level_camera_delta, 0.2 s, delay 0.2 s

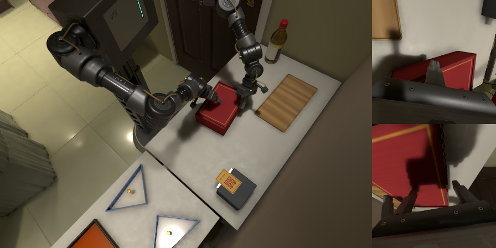R 48 950 634, 38 89 25, -81 20 55, 87. L 200 950 574, -19 88 -44, -76 -42 -49, 0. Base. Camera 1005, -9 89 45, 99 10 0

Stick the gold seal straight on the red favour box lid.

R430489428483505477499 L478463536488545468500 B500500500
